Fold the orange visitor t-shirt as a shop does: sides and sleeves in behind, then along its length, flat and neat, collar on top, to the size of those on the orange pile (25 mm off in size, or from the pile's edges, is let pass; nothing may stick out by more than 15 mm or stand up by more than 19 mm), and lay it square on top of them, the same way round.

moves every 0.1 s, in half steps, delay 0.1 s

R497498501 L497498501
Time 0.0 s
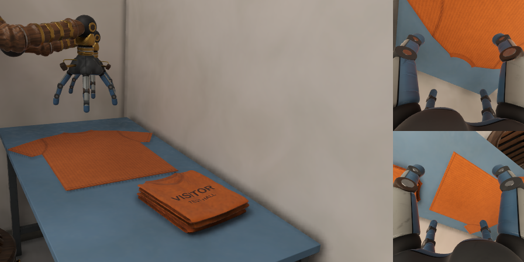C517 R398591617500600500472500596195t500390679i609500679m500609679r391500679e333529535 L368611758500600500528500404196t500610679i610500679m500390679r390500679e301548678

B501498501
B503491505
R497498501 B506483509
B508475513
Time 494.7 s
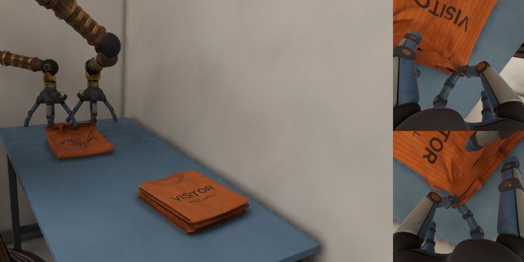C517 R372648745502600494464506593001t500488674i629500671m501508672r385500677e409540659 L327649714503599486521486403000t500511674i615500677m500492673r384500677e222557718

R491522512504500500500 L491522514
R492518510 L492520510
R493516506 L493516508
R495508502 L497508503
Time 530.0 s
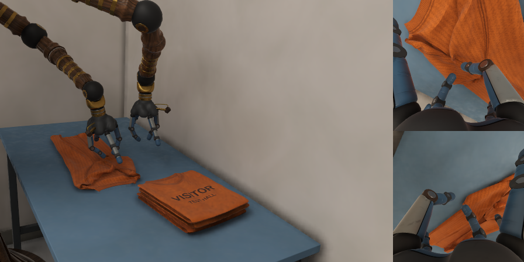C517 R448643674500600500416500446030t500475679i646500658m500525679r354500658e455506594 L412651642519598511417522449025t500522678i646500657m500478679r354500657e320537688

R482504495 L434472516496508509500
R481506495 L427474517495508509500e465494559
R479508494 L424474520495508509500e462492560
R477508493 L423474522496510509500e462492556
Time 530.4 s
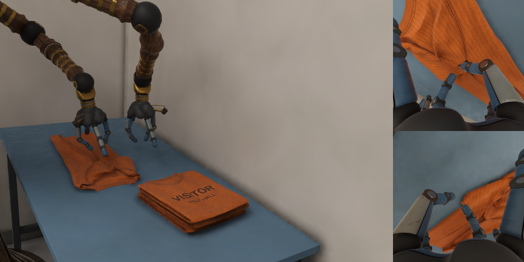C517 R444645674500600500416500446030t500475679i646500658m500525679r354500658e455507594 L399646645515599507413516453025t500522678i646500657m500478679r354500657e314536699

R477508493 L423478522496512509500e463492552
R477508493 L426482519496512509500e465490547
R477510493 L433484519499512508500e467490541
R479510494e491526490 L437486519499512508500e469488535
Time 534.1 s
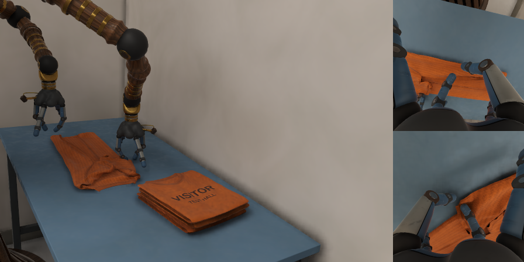C517 R434667670500600500416500446022t500479679i646500657m500520678r354500658e445530589 L345636664500600500400500504025t500522678i646500657m500478679r354500657e283522735

Rt500517494m500487494
Rt500519491m500486493
Rt500519489m500486492
Rt500513493m500488494
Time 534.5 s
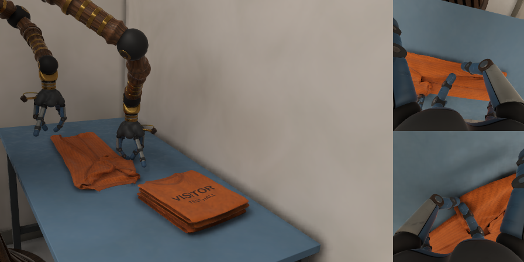C517 R434667670500600500416500446000t500494674i646500657m500510674r354500658e445530589 L345636664500600500400500504025t500522678i646500657m500478679r354500657e283522735

hold
hold
Rm500486492
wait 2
R497488497
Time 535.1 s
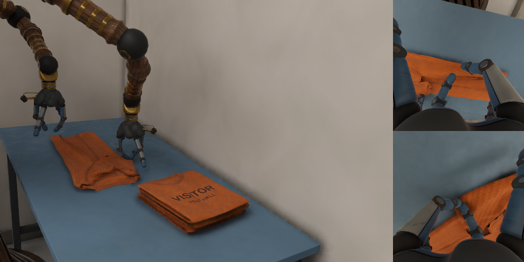C517 R434667670500600500416500446000t500496674i646500657m500511675r354500658e445530589 L345636664500600500400500504025t500522678i646500657m500478679r354500657e283522735

R497480497500502500500
R497476497
R495474496
R496478494
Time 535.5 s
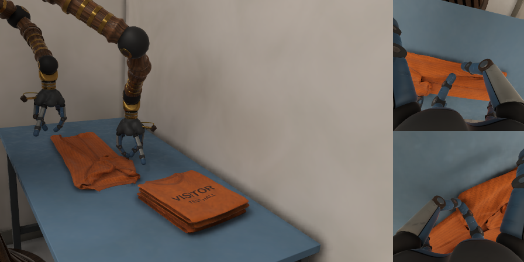C517 R434663669500600500416500446000t500496674i646500657m500511675r354500658e446529588 L345636664500600500400500504025t500522678i646500657m500478679r354500657e283522735

R495488496
hold
Rt500502498m500499501
R497496497499500502500t500481505m500512504
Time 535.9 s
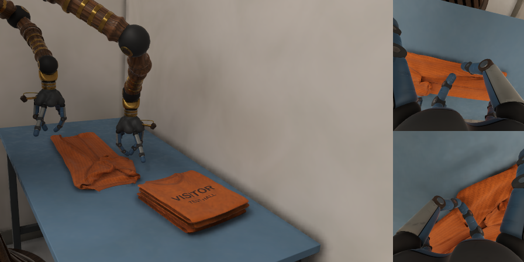C517 R434661669500600500416500446000t500496674i646500657m500511675r354500658e447527587 L345636664500600500400500504025t500522678i646500657m500478679r354500657e283522735

R497492492498500506500t500479503m500517503
R495492490495500507500t500478503m500517502
R497494490496500505500t500489501
R497496492496500505500
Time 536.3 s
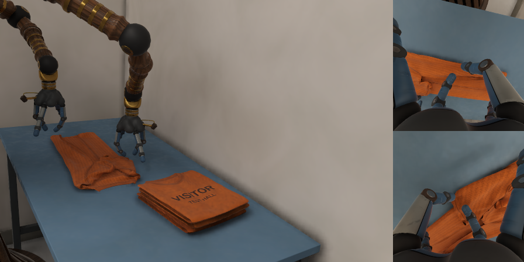C517 R433660667496600498416495446037t500472678i646500657m500528679r354500658e447526587 L345636664500600500400500504025t500522678i646500657m500478679r354500657e283522735

R497500492496498505500
R496502494496498505500t500501500m499500500
R496506494498500506500t500501500
R498508495m500499500
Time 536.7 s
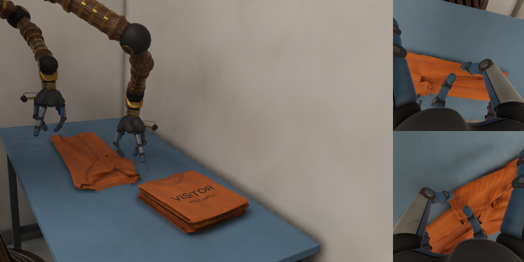C517 R433661666492600495416491446039t500471679i646500657m500530679r354500658e447526587 L345636664500600500400500504025t500522678i646500657m500478679r354500657e283522735

R500508496499500502500
R499510497
R496512499
R496514499
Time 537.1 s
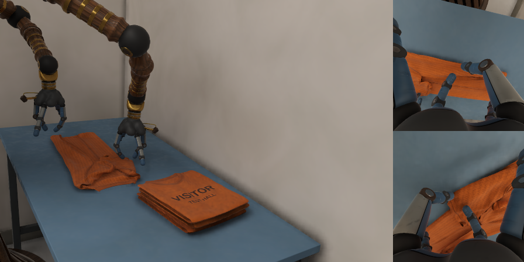C517 R433663665491599495416489446038t500472679i646500657m500529679r354500658e446527588 L345636664500600500400500504025t500522678i646500657m500478679r354500657e283522735

R498514499
R496510500
hold
R498498499
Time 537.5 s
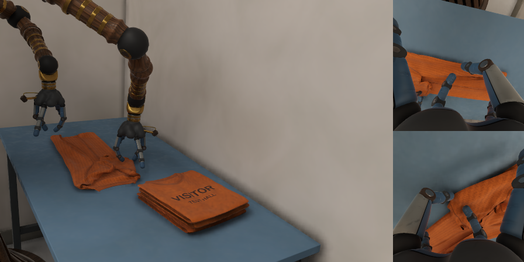C517 R433666665491599495416489446038t500472679i646500657m500529679r354500658e445530589 L345636664500600500400500504025t500522678i646500657m500478679r354500657e283522735

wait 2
R499500497
hold
R496502499
R496504499
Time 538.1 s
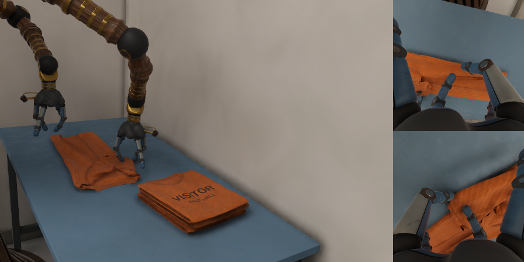C517 R433667665491599495416489446038t500472679i646500657m500529679r354500658e445530589 L345636664500600500400500504025t500522678i646500657m500478679r354500657e283522735

hold
R496504499
hold
Rt500498501
R496502499
hold
Rm499501500
Rt500497501
Rt500497502
hold
Rt500498501m500496501
Rm500493500
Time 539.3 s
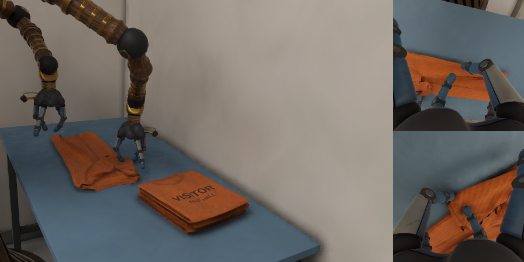C517 R433667665491599495416490446037t500473678i646500657m500529679r354500658e445530589 L345636664500600500400500504025t500522678i646500657m500478679r354500657e283522735

Rt500511501m500490498
Rt500512500m500488496
Rm500488495
Rt500504499m500488495
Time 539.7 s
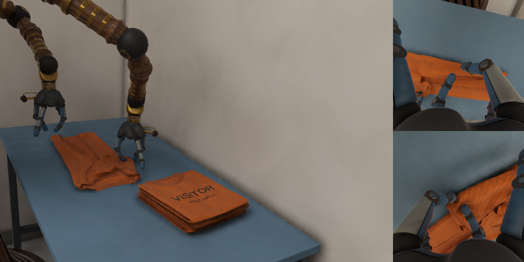C517 R433667665491599495416490446015t500483678i646500657m500518677r354500658e445530589 L345636664500600500400500504025t500522678i646500657m500478679r354500657e283522735

Rt500504500m500488495
Rt500505500m500489495
Rt500506499m500489494
Rt500506499m500488494
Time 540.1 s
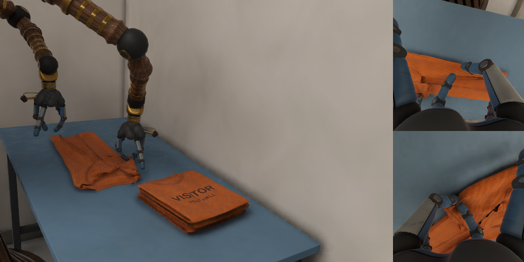C517 R433667665491599495416490446000t500487679i646500657m500507672r354500658e445530589 L345636664500600500400500504025t500522678i646500657m500478679r354500657e283522735

Rt500506498m500488493
Rm500487492
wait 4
R496492499501500498500
R495482496501500496500
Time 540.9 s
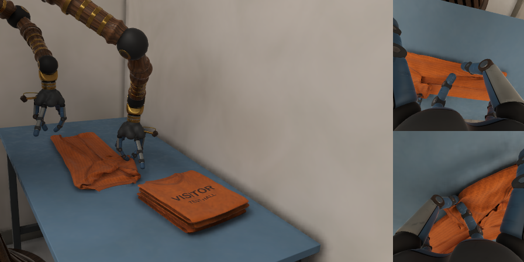C517 R433667665491599495416490446000t500488680i646500657m500506673r354500658e445530589 L345636664500600500400500504025t500522678i646500657m500478679r354500657e283522735

R495476496502500494500t500507497
R495474496502500494500
R493472495501500496500
R493472495501500496500
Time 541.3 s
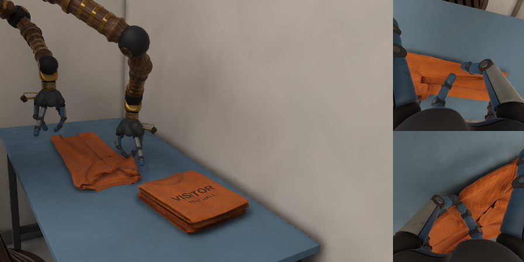C517 R432662665495600496416494446000t500487681i646500657m500505672r354500658e447526585 L345636664500600500400500504025t500522678i646500657m500478679r354500657e283522735

R492472493504500495500
R487470489504500495500
R484470485501500496500
R484472485501500496500
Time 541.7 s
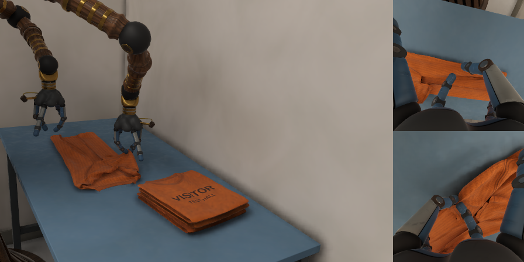C517 R431657663498600499416498446000t500487681i646500657m500505672r354500658e448524582 L345636664500600500400500504025t500522678i646500657m500478679r354500657e283522735

R488482491
hold
hold
hold
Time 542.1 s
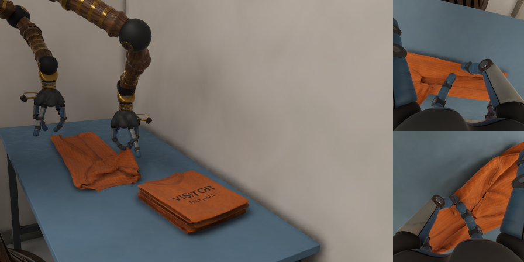C517 R429653661500600499416500446000t500487681i646500657m500504672r354500658e448522579 L345636664500600500400500504025t500522678i646500657m500478679r354500657e283522735

hold
hold
R486484486
R476472474
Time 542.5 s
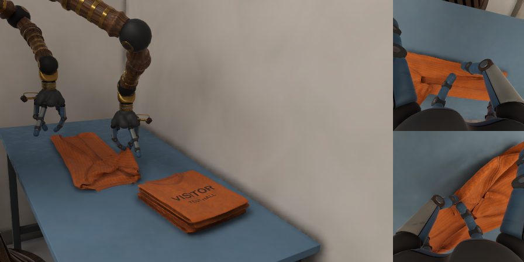C517 R429653662500600499416499446000t500487681i646500657m500504672r354500658e448522579 L345636664500600500400500504025t500522678i646500657m500478679r354500657e283522735

R473470469
R475474469
R475478471500500500500
R473484469
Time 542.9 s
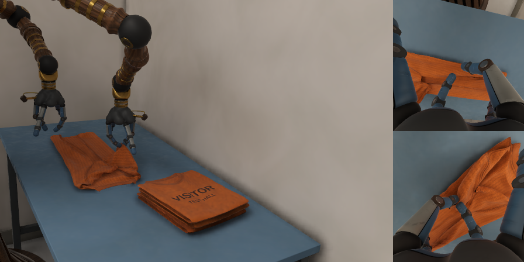C517 R424647655500600500416500446000t500487681i646500657m500504672r354500658e449518571 L345636663500600500400500504025t500522678i646500657m500478679r354500657e283522735

R473490469500500500500
R473494469
R473500469
R472502466
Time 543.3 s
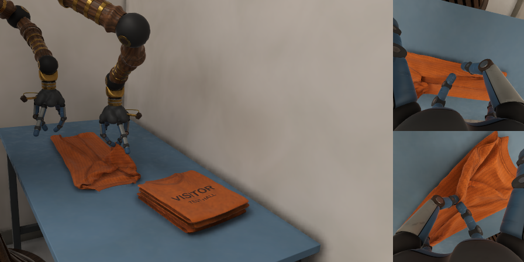C517 R419645649500600500416500446000t500487681i646500657m500504672r354500658e448517567 L345636664500600500400500504025t500522678i646500657m500478679r354500657e283522735

R472504466
R472506466
R476508467
R475508471
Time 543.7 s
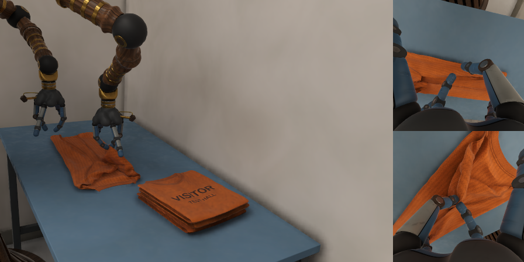C517 R413647640500600500416500446000t500487681i646500657m500504672r354500658e446518560 L345636664500600500400500504025t500522678i646500657m500478679r354500657e283522735

R476508474e488512481
R480510475
R481510476
R483512478
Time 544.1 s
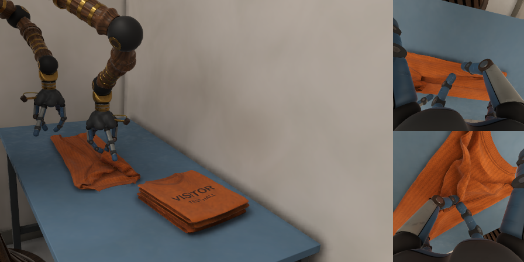C517 R409649635500600500416500446000t500487681i646500657m500504672r354500658e444520557 L345636664500600500400500504025t500522678i646500657m500478679r354500657e283522735

R483512483
R483514483
R485514484
R489514485
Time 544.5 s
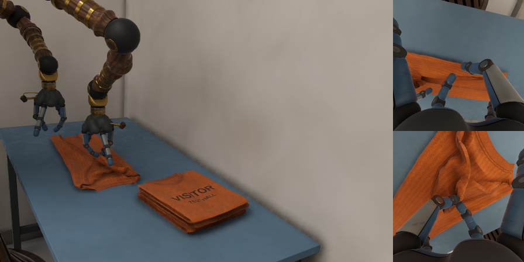C517 R406652631500600500416500446000t500487681i646500657m500504672r354500658e442522554 L345636664500600500400500504025t500522678i646500657m500478679r354500657e283522735

R493508491
hold
R496498499
hold
hold
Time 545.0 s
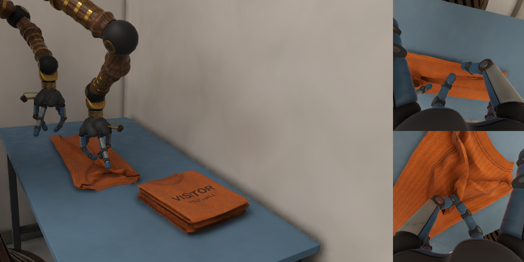C517 R404654629500600500416500446000t500487681i646500657m500504672r354500658e441523553 L345636664500600500400500504025t500522678i646500657m500478679r354500657e283522735

hold
R498498499
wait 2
R494500493499500502500e495504492
R490504486498500506500e490508486
R486506482497500507500e490508488
R486508482495500507500e491508490
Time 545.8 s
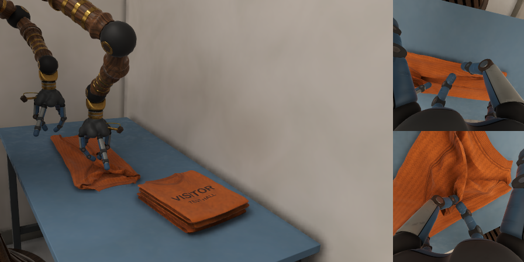C517 R403655627497600499416497446000t500487681i646500657m500504672r354500658e440524551 L345636664500600500400500504025t500522678i646500657m500478679r354500657e283522735

R487508482495500507500e492508493
R487508484495500509500e493508495
R489510485495500507500e493510497
R489510485495500507500e493510497
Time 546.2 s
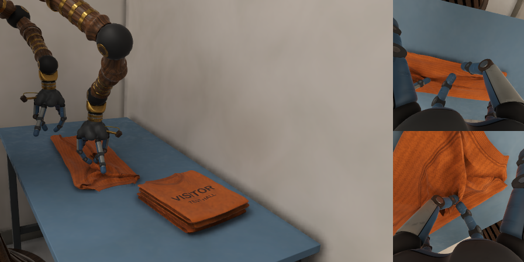C517 R400657624491599495416490446000t500487681i646500657m500504672r354500658e438526549 L345636664500600500400500504025t500522678i646500657m500478679r354500657e283522735

R488510487495500507500e494510498
R487510489495500507500e496510500
R487512489495500507500e495510502
R489512489496500505500e495510502
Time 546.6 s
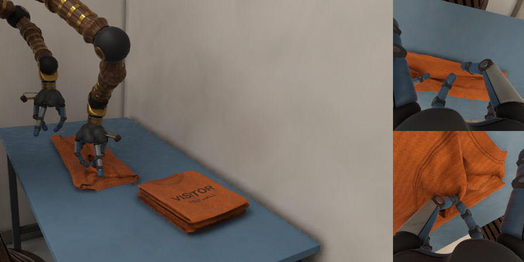C517 R398660621486599492417484447000t500487681i646500657m500504672r354500658e436528548 L345636664500600500400500504025t500522678i646500657m500478679r354500657e283522735

R492508493497500503500e497508503
hold
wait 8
Rt500504497m500493497
Rt500490500m500510504
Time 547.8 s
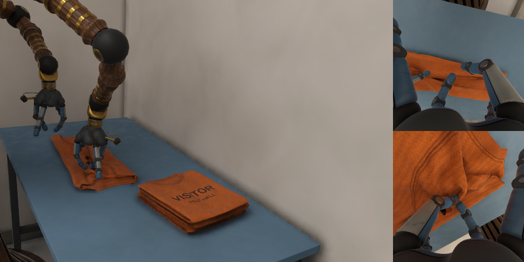C517 R397661620484598490417481447000t500487681i646500657m500504672r354500658e435530548 L345636664500600500400500504025t500522678i646500657m500478679r354500657e283522735

hold
Rt500494498
Rm500511504
Rt500500499m500509503
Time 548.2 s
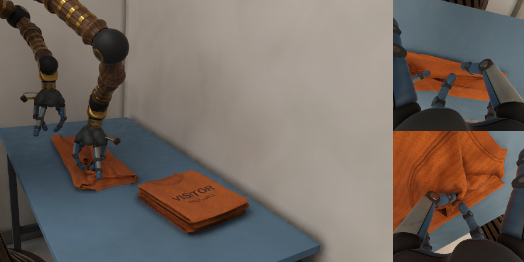C517 R397661619484598490417481447015t500478680i646500657m500513676r354500658e435530548 L345636664500600500400500504025t500522678i646500657m500478679r354500657e283522735

Rm500507502
hold
hold
hold
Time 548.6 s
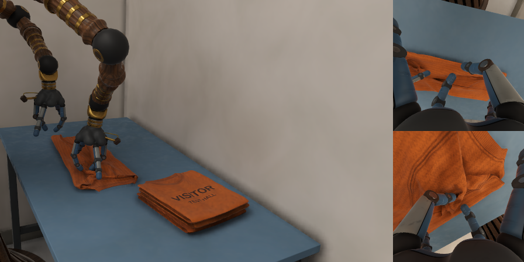C517 R397661619484598490417481447024t500478679i646500657m500522679r354500658e435530548 L345636664500600500400500504025t500522678i646500657m500478679r354500657e283522735

hold
R498488499 L499500497500496500500
R498476499 L500500496500492500500
R500472500 L501500492500490500500
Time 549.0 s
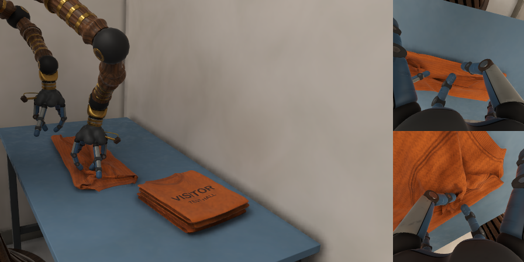C517 R397660620484598490417481447025t500478679i646500657m500522679r354500658e435529548 L345636663500600500400500502025t500522678i646500657m500478679r354500657e283522735

R500472500 L502500490500490500500
R502474501 L502500488500490500500
R503476503 L505502487501488498500
R508478512 L508502486501488498500
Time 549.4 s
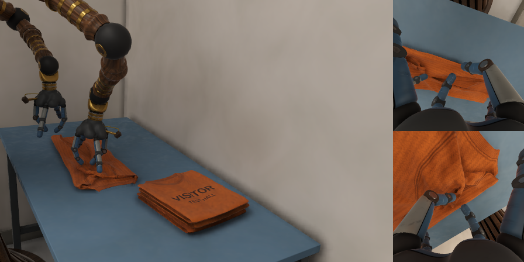C517 R398654620484598490417481447025t500478679i646500657m500522679r354500658e437525547 L346636661500600500400500494025t500522678i646500657m500478679r354500657e283524733

R513476522e509494510 L508502486500488500500
R516476536 L508504484500486500500
R521476546501500498500 L512506479501482498500
R524476556 L522508476502480494500e515520478
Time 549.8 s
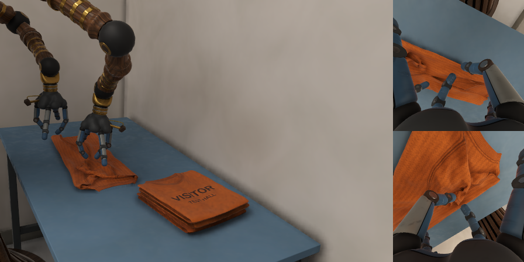C517 R401649626484598490417481447025t500478679i646500657m500522679r354500658e439524549 L349637658500600500402500483025t500522678i646500657m500478679r354500657e284528731

R528478562 L526510476502480494500
R528484562503500499500 L527510474503480493500
R524488561 L527512474503480493500
R519490557 L524512475503482493500
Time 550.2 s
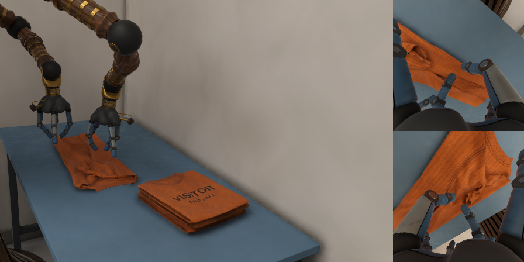C517 R409645642485598491417482447025t500478679i646500657m500522679r354500658e444523562 L356640652504600502406505465025t500522678i646500657m500478679r354500657e288535724

R517494551e505512543 L524510477501484492500
R514498548e504514540 L522510483503486493500
R510498547e503512542 L516510485503488493500
R510500547 L515510489503490493500
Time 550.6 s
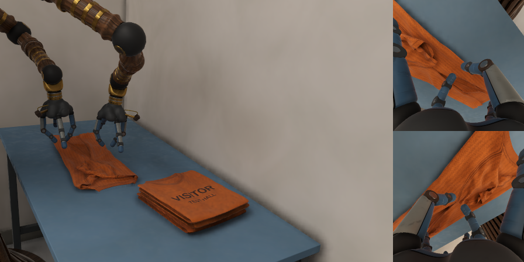C517 R412644652485598491417482447025t500478679i646500657m500522679r354500658e445525569 L361643648508600505411509456025t500522678i646500657m500478679r354500657e290539719

R510502547 L517510489503490493500
R506502545 L515510489502490494500e513510483
R504504544 L514508490502492494500
R504506544 L514508492504494495500
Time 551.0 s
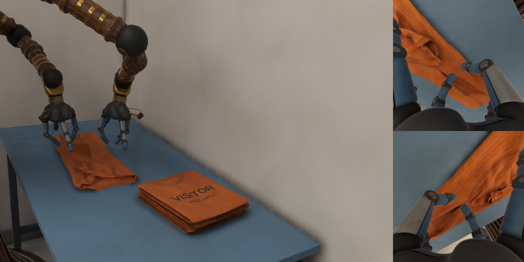C517 R414645663485598491417482447025t500478679i646500657m500522679r354500658e446527578 L366645646512599507415514449025t500522678i646500657m500478679r354500657e291542715

R503508542 L510508495504496495500
R499504525 L505506498
L499502497501498498500
hold
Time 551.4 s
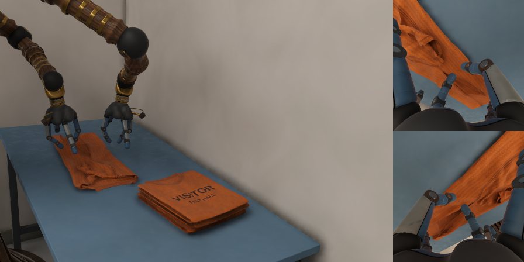C517 R415647670485598491417482447025t500478679i646500657m500522679r354500658e445529586 L368647645514599510417517447025t500522678i646500657m500478679r354500657e293544712

hold
R497512492504500495500 L502512507497500501500m500501499
R492526486505500491500t500504499i498500502m500495498r501500501 L505526515496500505500t500497499i498500502m500506497r502500502
R491530484506498489500t500501500i500500501m500499500r499500500 L505528515495502507500t500499501i499500500m500501500r500500501
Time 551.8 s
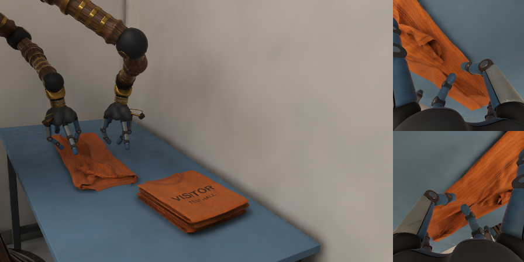C517 R415649669487599493417485447024t500478679i646500657m500522679r354500658e445530585 L368649646513599509417515446024t500522678i646500657m500478679r354500657e292545712

R490526486505500491500t500503499i499500501m500495498r501500501 L504526512493502506500t500497499i498500501m500505498r502500502e506498496
R490526488505500493500t500499501i500500499m500501501r501500500 L503526510495500507500t500501500i501500499m500498501r500500499
R493526491505500493500i501500499r500500499 L503524508496500505500t500501500
R495524492503500493500i503500497r496500496 L500522504497500503500r497500497
